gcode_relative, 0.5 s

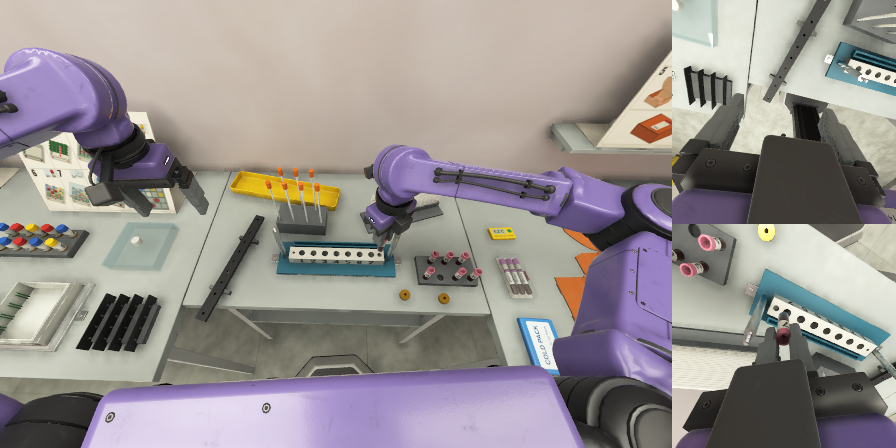R 411 -126 154, -1 -1 -100, -53 85 0, 17. L 415 284 290, 0 0 -100, 0 -100 0, 94. Base. Head -3 56. Camera 122 -3 648, 56 -3 -83, -5 -100 0

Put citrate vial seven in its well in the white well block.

T1 G91 G1 X5.1 Y4.5 Z-36.0 A0.0 B0.1 C4.4 S11.9
